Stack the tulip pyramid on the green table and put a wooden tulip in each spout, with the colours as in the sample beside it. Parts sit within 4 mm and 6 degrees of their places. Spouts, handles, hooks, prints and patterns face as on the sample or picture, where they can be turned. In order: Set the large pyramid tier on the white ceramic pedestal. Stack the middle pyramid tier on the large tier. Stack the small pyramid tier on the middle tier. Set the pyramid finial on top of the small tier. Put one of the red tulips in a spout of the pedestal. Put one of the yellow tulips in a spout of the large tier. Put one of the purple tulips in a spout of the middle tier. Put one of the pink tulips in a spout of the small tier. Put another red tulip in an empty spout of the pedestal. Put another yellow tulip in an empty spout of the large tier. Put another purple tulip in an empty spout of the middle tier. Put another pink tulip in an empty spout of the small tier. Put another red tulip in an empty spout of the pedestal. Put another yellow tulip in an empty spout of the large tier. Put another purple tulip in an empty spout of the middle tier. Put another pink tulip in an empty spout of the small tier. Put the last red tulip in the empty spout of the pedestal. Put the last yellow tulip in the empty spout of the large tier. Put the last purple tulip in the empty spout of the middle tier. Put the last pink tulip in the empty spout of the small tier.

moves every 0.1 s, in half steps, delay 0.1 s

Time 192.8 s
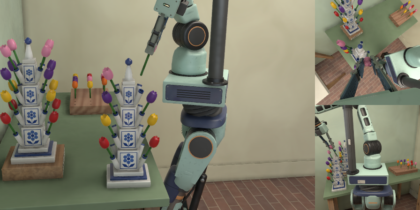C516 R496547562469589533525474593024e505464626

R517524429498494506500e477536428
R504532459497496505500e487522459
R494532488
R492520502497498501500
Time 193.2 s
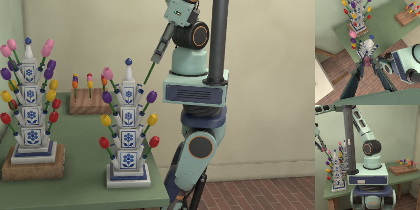C516 R499551550464588531522475594024e498472610

hold
R498500499
hold
hold
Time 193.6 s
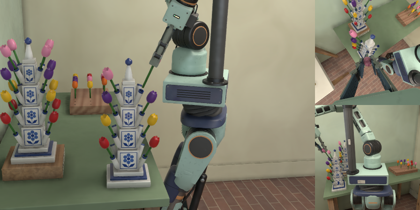C516 R498553550464588530522476595024e498472610

hold
R497510505
R493518507
R492520509
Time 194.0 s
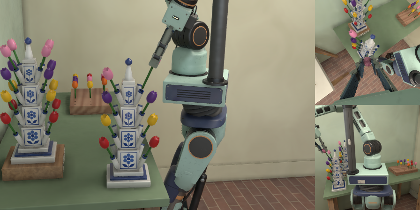C516 R498554550464588530522476595024e498472611

R493520507
R493520507
R491520506
R491520506
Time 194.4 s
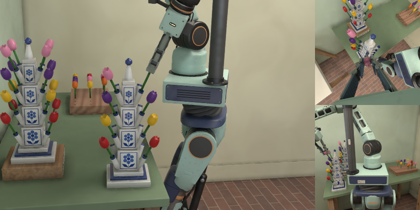C516 R496559552464588530522476595024e497472611

R493520507
R494518505
R494516505
R495510504
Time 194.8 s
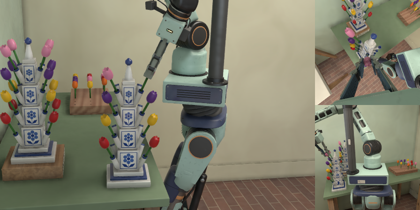C516 R494563554464588531522476595024e496473612

hold
hold
R501500498500500500517
hold
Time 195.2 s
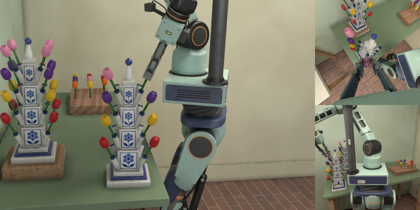C516 R494564554464588530522476595025e495473612

hold
hold
hold
hold
R506484495
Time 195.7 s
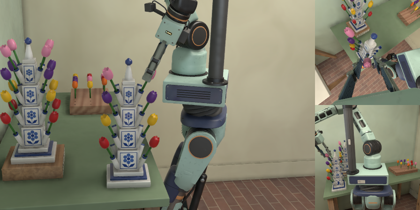C516 R494564554464588531522476595042e495473612

R514464490e506498499
R520448492e511496502
R519446501501502498500
R510460531501504496500
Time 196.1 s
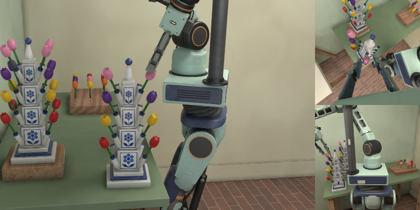C516 R496557552464588530522476595042e497472612

R497482564500506493500
R486508587500508493500e531462582
R478530596501510491500e538466582
R470546593501510491500e545472572
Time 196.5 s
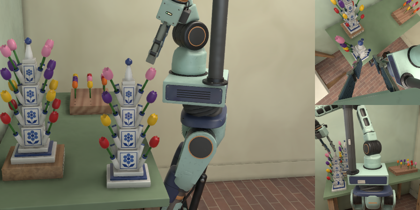C516 R496554567470590532525475594042e503465625

R466554588501510491500e552478558
R461558585501508491500e548484543
R456558579500508493500e535490531
R447556577500510493500e520494524
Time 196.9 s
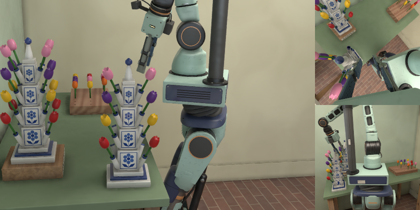C516 R488566586478591534529473592042e513460638

R445554576497510493500e505498521
R445550576496508495500e500498522
R443548580495508494500e496500524
R445542581495508494500e499500523
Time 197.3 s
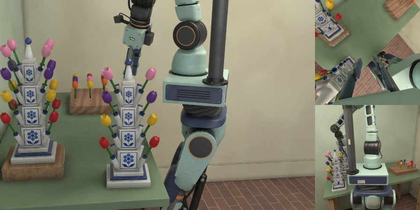C516 R476578603485593533534473590042e515460643

R448536586493508495500e502500526
R452532591492508497500e505500528
R454530595492508497500e503502534
R459526595492506497500e501504537
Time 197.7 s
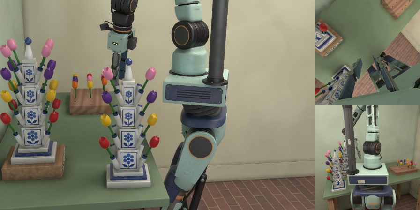C516 R466585620491595529539476589042e514460650

R462522598491508499500e500504546
R467520601491508499500
R472522604491508499500
R476522602493508500500
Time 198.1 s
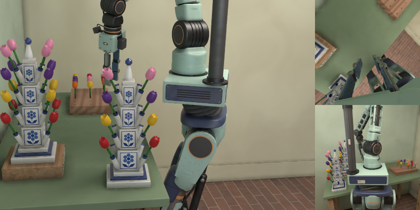C516 R458590641495597522543482588042e514461660

R479524605493508500500e502518567
R482524607490506500500e504524576
R485524606490508500500e508524573
R486524605493508500500e506528572
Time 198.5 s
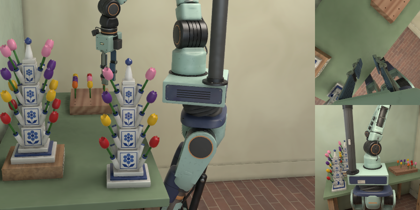C516 R453596667498599513549489587042e514465676

R486524605493508500500e508534573
R487526607493508500500e511540573
R490526607493506500500e512544571
R489524604493506500500e511546568
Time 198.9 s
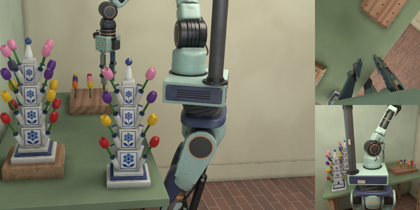C516 R450602690499600506554495584042e516473693

R487524603493506500500e509548564
R490524600496506499500e506548555
R490522588497506501500e505544545
R492516568498504499500
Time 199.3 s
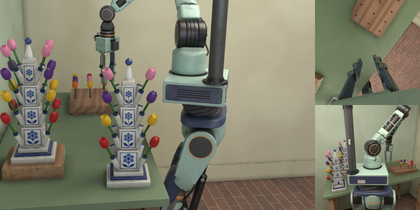C516 R448607710500600501557499582042e519484707

R497512544
R496506519
R499500504
hold
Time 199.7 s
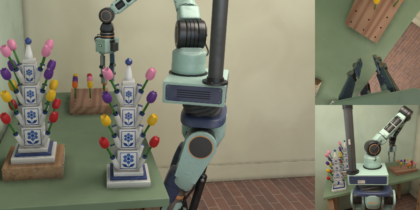C516 R447610720500600500558500581042e519489713

hold
hold
B501498500
B502494500
B504489500
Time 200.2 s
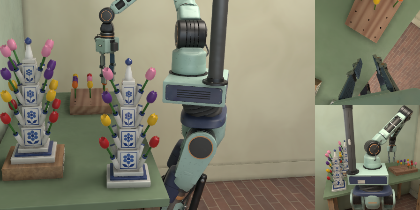C516 R447609720500600500558500581042e519489713

B505485500
B507482500
B508479500
B509475500
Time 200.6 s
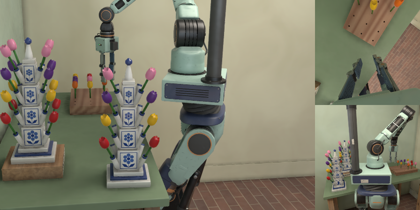C516 R447609726500600500558500581042e518489719

B510472500
B512469500
B513467499
B513465499
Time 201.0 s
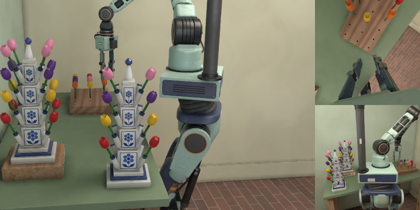C516 R445609737500600500558500581042e516489731

B513463500
B514463500
B514463500
B514462500
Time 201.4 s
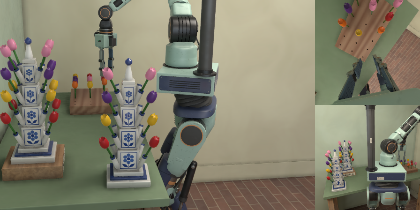C516 R442609756500600500558500581042e513489748

B514462500
B514463500
B513465500
B512466499
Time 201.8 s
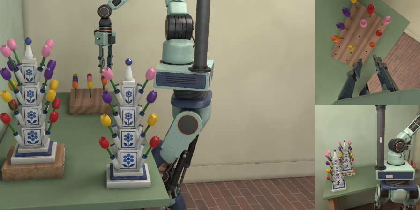C516 R440609774500600500558500581042e511489766

B512468499
B511471500
B510475500
B508478500
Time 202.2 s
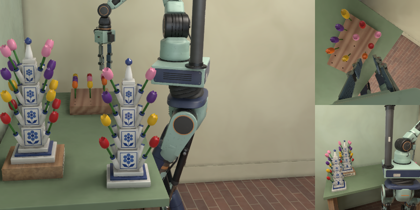C516 R438610789500600500558500581042e509489781

B507481500
B505485500
B504489500
B503493500
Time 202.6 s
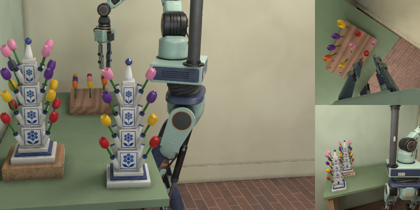C516 R436610798500600500559500581042e508489790

hold
hold
hold
R498512496
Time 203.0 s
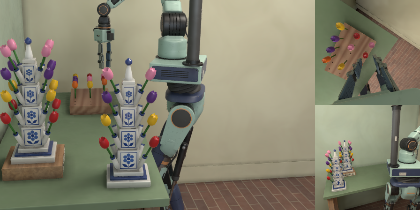C516 R436609800500600500558500581042e507489791

R493528493
R491546492
R493556493
R498556496499500502500
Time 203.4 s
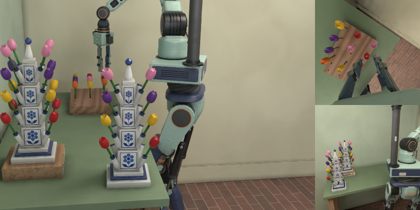C516 R435614798500600500558500581042e504492793

R501550498e488528518
R500538500e490522515
R500526500e492514509
R500514500e495506504
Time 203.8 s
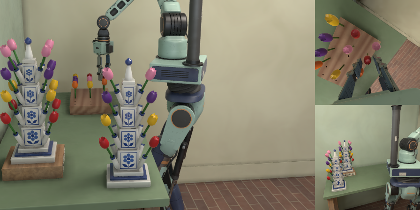C516 R435625798500600499558501581042e500497796

Re498502499
hold
R500498500500500500460
R500498500500500500460
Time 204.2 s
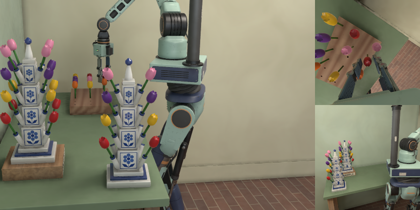C516 R435628798500600500559500581042e499498797

R500500500500500500460
R500502500500500500464
hold
hold
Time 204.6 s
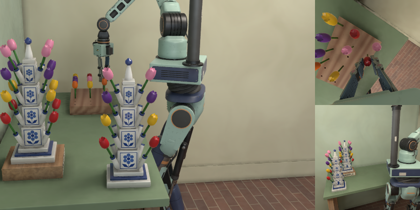C516 R435628798500600500559501581026e499498797

hold
hold
hold
hold
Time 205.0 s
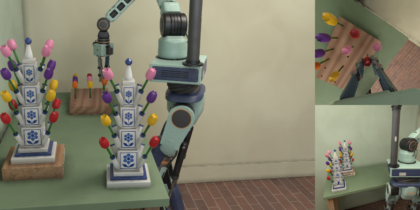C516 R435628798500600500559501581025e499498797

R500482500
R500458500
R499430497e527464482
R497410493e531458475
